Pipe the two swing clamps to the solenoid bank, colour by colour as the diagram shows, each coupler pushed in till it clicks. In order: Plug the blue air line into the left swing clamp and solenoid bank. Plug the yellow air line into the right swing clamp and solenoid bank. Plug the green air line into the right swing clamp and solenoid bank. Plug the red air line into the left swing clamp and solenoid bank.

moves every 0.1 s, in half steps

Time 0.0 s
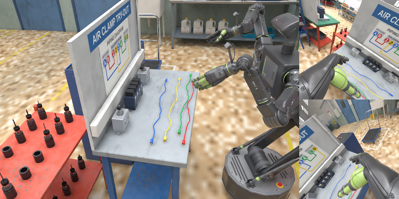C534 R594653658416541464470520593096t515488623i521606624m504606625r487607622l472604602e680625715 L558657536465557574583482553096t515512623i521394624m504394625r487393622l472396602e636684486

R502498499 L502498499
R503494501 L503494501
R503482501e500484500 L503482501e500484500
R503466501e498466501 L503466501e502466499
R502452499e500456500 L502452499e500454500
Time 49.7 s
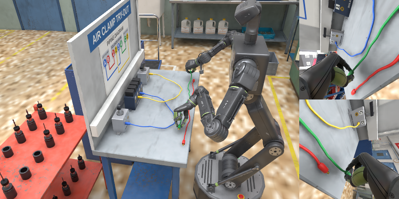C534 R567732700512582556402499521003t514533624i517558626m506544567r490540560l479540554e644673714 L531733538485582444597500475003t515466624i516441626m507456567r491460559l479459554e568699483

R498448492t506515495m500500497r500501497l500501498 L499450511500502500500m500500497r500499497l500500498e447456507
R491432490500490500500m500500497l500501498 L485434518500510500500m500500497l500499498e435436509
R480416490500480500500 L468416530500518500500t502484495i502516494m500500497e444444514
R468410487500474500500 L465410541500526500500i502515494m500499498r499499499e452458522
R460412486500470500500t501515495m500501499r499501499l500500499 L469412548502530499500t502485495i502514495
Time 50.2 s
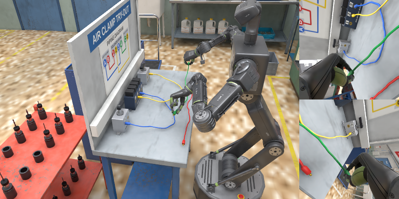C534 R560712697503582557400499506003t518533624i516558626m506544564r490541557l478541552e644664715 L524713547477582447592500460003t515466624i516441625m507455563r490459557l479459551e554686487

R461420483500468500500t500517494i503483493 L480422553502532499500r499499499
R468426479500468500500t501520493i504480492 L490428560500532500500r500499499
R475438475498468501500t500519493i503481492r500502499 L504438562500532500500
R481448473498468501500t500516495i502484494m500500499 L511448566500532500500e460454545
R472456473500468500500t501518494i501481493 L507458571500530500500e457438537
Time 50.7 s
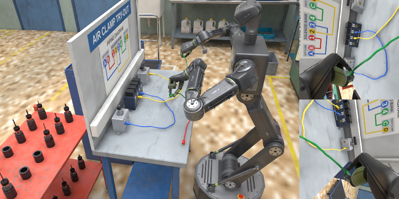C534 R552695691486582555403500475003t516533624i516558626m506545563r490543556l478541551e643660716 L522696565462582456575500434003t515466624i516441626m507455563r490458556l478458551e543678497

R460464473500468500500t502516495i503483494 L498466577500530500500t502484495i503516494r500499500e465450541
R451476474500468500500 L484476581502532499500t503481493i504519492e476474544
R446484476500468500500t503520493i504480492e457528497 L473484585502532499500t503484494i503516494
R444492476498468501500t503523491i505477490 L469492584502532499500t503481493i503519492
R444496478498468501500t503526489i504474487 L469498584502532499500t503478491i502522490
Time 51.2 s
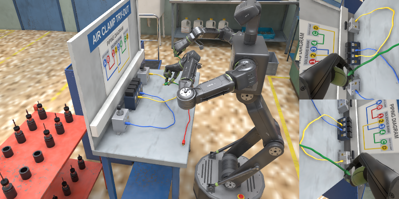C534 R536690685470583548415500447003t516533624i516558626m506545562r490543556l478541551e632667715 L515692589452582469552499415003t515466624i518441626m507455563r490457556l478458551e536670510

R444506478500468500500t503529487i504471485 L469506584502532499500t504475490i503525489
R444512478500468500500t504532486i507469484 L466514583502532499500t504472488i503527487
R443520479500468500500t504531486i506469484 L463522580502532499500t505469486i506530485
R441526481500468500500 L462528576502532499500
R442536483500468500500 L460538572502532499500
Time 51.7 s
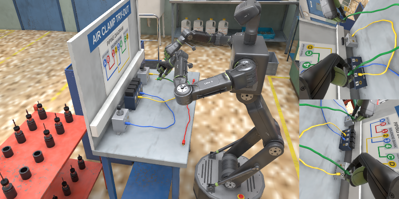C534 R519696680458583536435500424002t516534624i516558626m506545562r490543556l478541551e620675712 L505697613445582485525498403002t515465624i516442625m507455563r490457556l478458551e534672521

R443542485499468503500 L459546568503532501500
R446548488499468503500 L459552562503532501500
R449556492500468500500 L459560555502532499500e503514528
R449564493500468500500 L460570545502532499500
R451572497501468502500 L459574536504532499500
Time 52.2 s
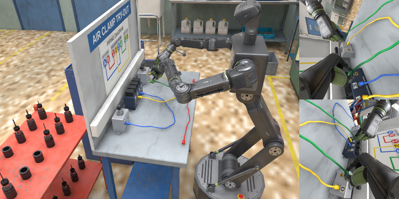C534 R503713677449583521461499408002t516534624i516558626m506545562r490543556l478541551e608683705 L493714630444583502494499400002t515465624i516442625m507455563r490457556l478458551e535675531

R456578500501468502500 L460582526504532499500
R461578502500472500500t503529487i506471486 L461584517503528501500
R472562503502482499500t502526489i505474488 L471568507501518502500
R482540504t502521492i504479491 L484544501
R494518502t502520493i504480492l500501500 L495522497t504472488i505528487
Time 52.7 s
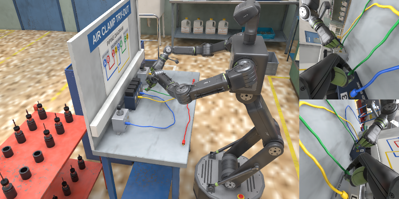C534 R494730678446584512478500403003t516534624i516558626m506545562r490543556l478541551e598690697 L485731634445582512478499403002t515465624i516442625m507455563r490457556l478458551e537681537

Rt501514495i503485494 L501506497t503479492i503520491m500500499r499500499l500499499
Lt503486495i502514495
Ri499484494
Rt503515495
R497496499501504502500 L497498499501500497500m500500501
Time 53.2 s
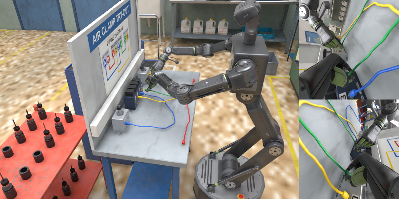C534 R494730678446583513477500403003t515534624i516558626m506545562r490543556l478542551e598690696 L485732634445582512478499403003t517466624i516441626m507455562r489457555l478458550e537682538

R491494499501508502500 L489496499501498497500
R487494500501508502500 L484494501
R485496501 L484496501500498500500
R489496499500502500500 L489496499
Rt503516495i503483494 Lt500486496l500501500
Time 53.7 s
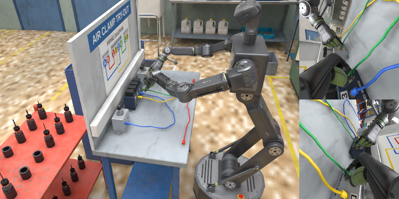C534 R491730678446583515473500404003t516534624i516558626m506545562r490543556l478542551e596690695 L481732635446583512479500402003t517466624i516441626m507455563r489457555l478458550e537681541

Rt503519493i504480491m500500501
Rt503523492i504477490 Lt501482494i503518493
Rt503526490i504474488 Lt502479492i504521492
Rt503529488i503472486 Lt502476491i504523490
R499498498t504531486i504469484 Lt502473489i504526488
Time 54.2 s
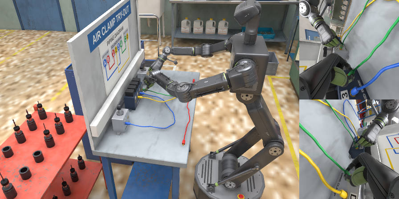C534 R491730678446583515473500404002t516534624i516558626m506545563r490543556l478542551e595690695 L481732634445583511479500402003t516466624i520441626m507455563r489457555l478458550e537681541

R496496501 L499498498t501481493i500519492
R495496504 L497498499t501486495i498515494
R491496505 L491498499t503485495i501516494
R487496506501502504500 L487498498t503481493i503519493
R485496507 L484498497t503477491i504522491
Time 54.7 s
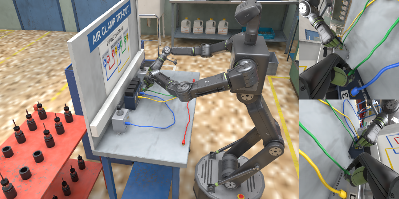C534 R490730679446583515473499404002t516534624i516558626m506545563r490543556l478542551e594690694 L480732635446583512479500402003t516466624i516441626m507455563r489457555l478458550e538681542

R485496507 L482498495501498502500t502474489i504525489
R485494507 L484498495t503472488i505528487
R486494509 L484498495t503470486i505531484
R486496509
hold
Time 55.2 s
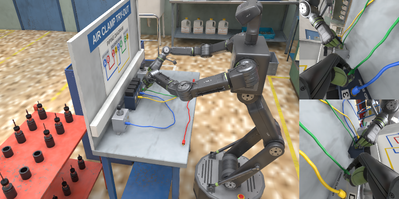C534 R489729679446583515473499404002t518534624i516558626m506545563r490543556l478542551e593690693 L479731635446583512479500402002t517465624i517441626m507455563r489457555l478458550e538681544

Rt501531486
hold
R490498508t500522491i504477490 L487500494t501479491i503523490
R497498505t500507498i501493498 L496500495t500494498i501507498
R505500503500500500500t500499500i499501500 L508500498500500500500t500501500i499499500
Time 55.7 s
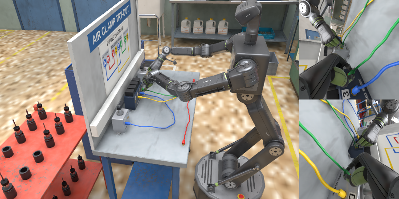C534 R490730679446583515473499404003t518533624i517559626m506545563r490543556l478542551e593690693 L479731635445583512479500402003t517466624i518441626m507455563r489457555l478458550e538681543

R506500500t500497500i499503500 L510500499t500503500i498497500
R510498497t500496500i499504500 L511500496t501503500i499496500
R521500493 L523502493e498498486
R529504493 L529504493
R519502494t499500500i500502499m500501503r500499502l500500502 L521500493i499499500m500501502r500501501l500501501
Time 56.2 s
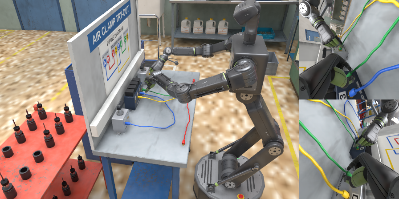C534 R493731678446583515473499404009t518529624i515563626m506545563r490543556l478542551e597691696 L483733634445583512479500402009t517469624i517436626m507455563r489457555l478458550e537681539

R507500496t498500500m500500505r500498506l501498505 Lt499501500m500501505r500501502l501503503
Rm500497506r500498504l501497506 Lt498501500m500500506r500501505l501501504
Rt498500500m500499506r500499507l500498503 Li499500499m500501506r500501504l501501503
Rt499504500i500497500m500499507r500499506l501499505 Lt498497501i500507500m499501507r500501508l501500507
L503498497i500506500
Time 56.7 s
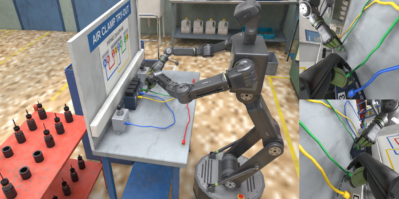C534 R493731678446583514473499404007t515531624i516563625m506543572r490540565l478539558e598691696 L484733634446583512479500402006t515469624i516439626m506457572r490459563l478461557e537681539

R503498497t500504500 Lt499496500i500506500
Rt500504500i500496500l500500501 L503498497t500494500i501507500
Lt500494500i501506500
R501498497t499504500i500496500 Li501507499
Rt499504500i500496500 Lt500497499
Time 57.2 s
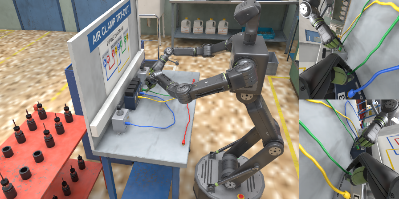C534 R494731678446583515473499404000t515536624i516558625m506543574r490540566l479539560e598691696 L484733634446583512479500402000t515464625i516445627m506457574r490459566l479461560e537681539

R497494497i500496500 L499496498t501487496i502516495m500500499r500500499l500500498
R495492497t500505500i500501500 L495492497t501483494i503520493m501500497r500500497l501500497
R491490499501502502500t500505500i500501500 L491490497t502483494
R488490502t499502499i500498499 L486490496499498503500t501480492i503520491m500500497r500500497l501499497
Rt500513495i503484495m500500498r500500498l500500499 Lt500477491i499522490m500500497r500500497
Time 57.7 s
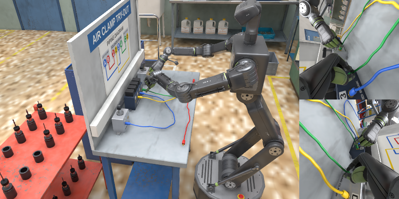C534 R493730678446583515472499404000t518537625i516559626m506543574r490540566l479539560e597691695 L483732634446583511480499402000t517463625i520448626m506457570r490459562l479460556e537681540

R494494500501500502500t501525489i505473489m500500497r500500497l501500497 Lt499474489i499525487m500500497l500500498
Rt502532484i506467484m500500497 Lt502472488i504529485m500500497r500500497l500500498
Rm500500497r500500497 Lt503469486i506532483m500500497l500500498
Rm500500497r500500497l501500497 Lt503468485i506533482m500500497r500499497l500499498
Rm500500497 Lm500500497r500499497l500499498
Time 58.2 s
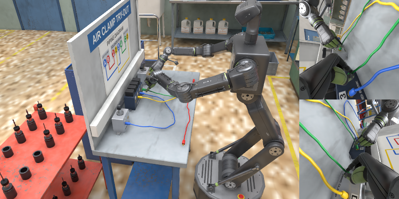C534 R493730678446583515473499404000t518538625i516556626m507543570r490540562l479539556e596691695 L484732634446583511480499402000t516463624i517448626m506456566r490459558l478460553e537681540

R491496505m500500497r500500497 L485494501i506532482m500500497l500499498
R488496508m500500497r500500497l500500498 L480494504501500504500m500499498r500499498
R486496509501502504500 L476494504
R482496510m500500497r500501497l500500498 L473494501
R478498509 L472496499501498504500
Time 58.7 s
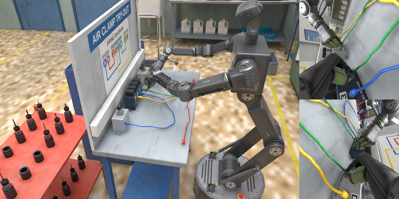C534 R492730678446583514473499404000t518538625i517556626m507544565r491540558l479539553e596691694 L483732634446583511479499402000t516463624i517448626m506456563r490458556l478459551e537681542

R476496510 L472496497502498506500
R474494511502504506500m500501498r499501499l500501499 L470494497
R470494512
hold
Rt501530485i505470484m500501499r500502499l500501499
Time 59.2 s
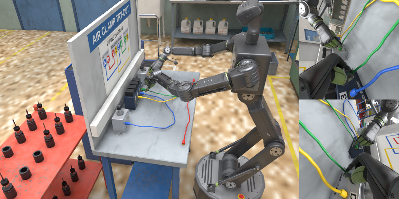C534 R491730679445582515473499404000t518538625i517556626m507545563r490543556l478541551e594690693 L482732635445583511480499402000t516463624i517448626m506456563r490458556l478459551e538681543

Rt500528487i504472486
Rt499523491i503477490m500500501r500501500l500501500
Rt498519493i502481492r500500501l500500501 L472494497r500499500
R493500504503502501500t498514494i501486494m500499503r500499502 L487494498501500502500t502475489i504525487m500500501r500500501l500500501
R510502499502500499500t497502498i499498498m500497504r500499504l500499503 L504494499502502499500t500492496i500506496m500501506r500501504
R516502497499500498500t497492499i499508499m500499505r500498507l501498506 L513494500t499508500i498488500m500500506r500502508l500501505
R520498496t499490500i499510500m500498505r500499507l501499504 L518492498t499511500i498485499m500502508r500501505l501501504
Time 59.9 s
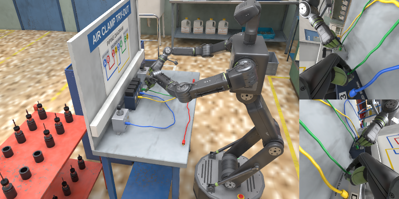C534 R492731679446583515473500404000t515536624i516558625m507543567r490541560l478540554e597691695 L483733635446583511479500402000t515464624i516446625m506456568r490459560l478459553e537681540

R525484494500504500500t500489500i499511500m500499504 L522480491501496502500t500512501i499484500m500500503
R528468495501510502500t500494501i499506501m500499503r500500502l500500502 L525468479500490500500t500507500i499491500m500500502r500500502l500500502
R536462494500520500500t500498500i500501500m500500502r500500502 L529462455500482500500t500502500i500498500m500500502r500501503l500500502
R549462495500528500500m500501502 L533462428498472501500m500500502r500500502
R557468494502532499500t500501500l500500501e556480536 L538470412498468501500i500502500m500500502r500500502
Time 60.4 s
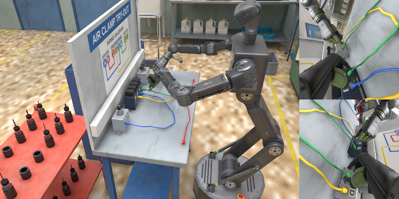C534 R501724679448583523459500409013t515526624i515567625m507542572r490541566l478539558e607689702 L490725626444583504492499400014t515474624i515432625m506457573r490460565l478460558e536680528

R559476493500534500500l501500501 L540478409500468500500t500499500m500499502l500500501
R559482493500534500500m499501501 L542484408500466500500
R559486495500532500500m499501501 L540488409500466500500
R560488497500534500500 L539492407497468499500l501501501
R558490498500534500500 L538494405497468499500
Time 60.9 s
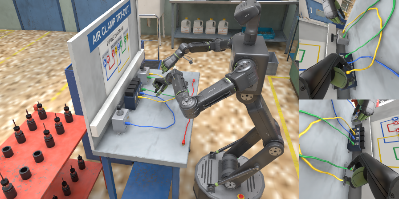C534 R518719678458582538433500426013t515527624i515567625m506543574r490541566l479539559e622685708 L501720600445583487523500403013t515473624i515433625m507456575r490460566l478460559e541684508

R558494496500534500500m500500501 L538496405498466501500
R558496496500534500500 L540498405497466499500
R556496498500534500500 L538500405499468498500
R556498498499534498500 L536502406500468500500e530494444
R558500498499534498500 L538504403497466499500
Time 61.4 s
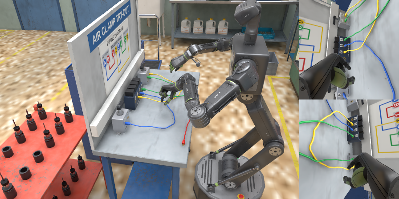C534 R534719678472582549413500451013t515527624i515567625m506543574r490541566l479539559e630686709 L512720574452583472551501414013t515473624i515433625m507456575r490460566l479461559e550684491

R558500498500534500500 L538504405497466499500
R556502498502534499500 L536504406497468499500
R554504499502532499500 L536508406497468499500
R556506498500532500500 L527510409498466501500
R556508498500534500500 L516510413498466501500
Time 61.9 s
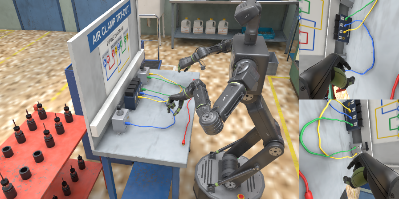C534 R550720679488582556402499480013t515527624i515567625m506543574r490541566l479539559e635688708 L521721548463583457575500434013t515473624i515433625m507456575r490460566l479461559e561682476

R547512501502534499500 L507510413498468501500
R533514506501534497500 L505514414498468501500
R531518505501534497500 L510520415500468500500
R537524505502534499500 L516524415500468500500
R542528501502534499500 L526526432500468500500
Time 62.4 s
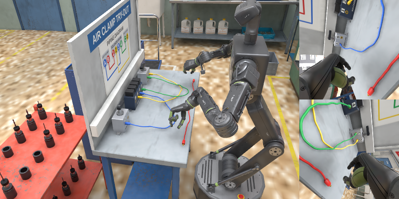C534 R561725680507582557401500513013t515527624i515567625m506543574r490541566l479539559e635697703 L525726524478582448592500460013t515473624i515433625m507456575r490460566l479461559e573675464

R545528496500532500500 L534526455498468501500e509500495
R532520496500520500500 L524518477498478501500
R512506498500508500500 L510506492
hold
hold
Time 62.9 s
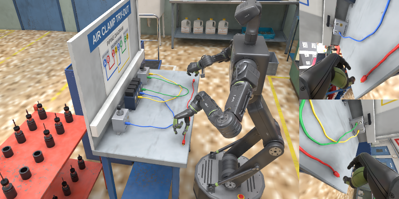C534 R568729679516582555404499529013t515527624i515567625m506543574r490541566l479539559e636701700 L530731517486582445597500475013t515473624i515433625m507456575r490460566l479461559e575675464

hold
hold
R503500501 L501498502
R501500504
L501498502
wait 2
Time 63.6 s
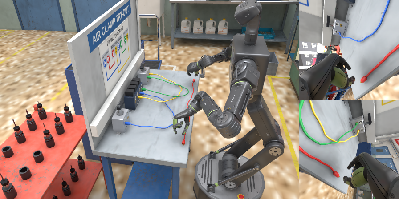C534 R568730679516582555404500529013t515527624i515567625m506543574r490541566l479539559e636701700 L530731517486582445597500475013t515473624i515433625m507456575r490460566l479461559e574676464

R506510500500496500500 L511510496
R510520499500494500500 L520520491500498500500
R511528501500494500500 L522526489
R509532501500494500500 L520532489
R509538501500494500500 L516536492
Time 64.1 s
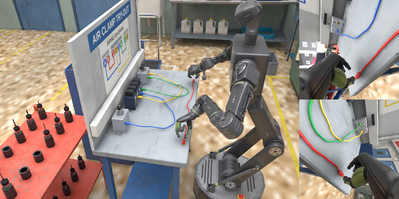C534 R570736680514582556403500524013t515527624i515567625m506543574r490541566l479539559e641699701 L534737515487582445597499476013t515473624i515433625m507456575r490460566l479461559e577676463

R507538502501494502500 L511536494500498500500
R504528501 L506528498
R500516500 L502518499
R499506498500500500500
hold
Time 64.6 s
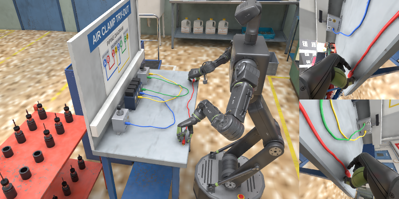C534 R570742680512582557402499522013t514527624i515567625m506543574r490541566l479539559e644699701 L535743515487582444597500477013t515473624i515433625m507456575r490460566l479461559e578679464

Rt501500500
hold
Rt501505500i500496500 Lt501496500i500504500
hold
Rt501505500
Rt501505500i501495500 Lt501496500i501505500
Rt501505500i501495500 Lt500496500
